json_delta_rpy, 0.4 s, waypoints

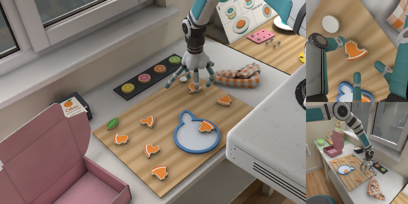R 623 -224 57, -1 0 -100, -98 19 1, 79, tips 0 -48 147, 113 -37 129, 28 38 147, -28 39 146, -112 -36 129. Base. Camera -91 586 926, 58 -47 -66, -69 -72 -10

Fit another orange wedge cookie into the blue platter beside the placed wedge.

{"arm": {"position": {"x": 4.8, "y": -3.9, "z": -2.9}, "rotation": {"roll": 0.0, "pitch": -0.4, "yaw": -2.8}, "thumb": {"thumb_x": 0.0, "thumb_y": -0.1, "thumb_z": 0.0}, "index": {"index_x": -0.1, "index_y": 0.0, "index_z": 0.1}, "middle": {"middle_x": 0.0, "middle_y": 0.2, "middle_z": 0.0}, "ring": {"ring_x": 0.4, "ring_y": -0.8, "ring_z": -0.1}, "little": {"little_x": 0.4, "little_y": 0.2, "little_z": 0.3}}, "base": {"forward": -0.1, "left": -0.2, "turn_left": 0.0}}
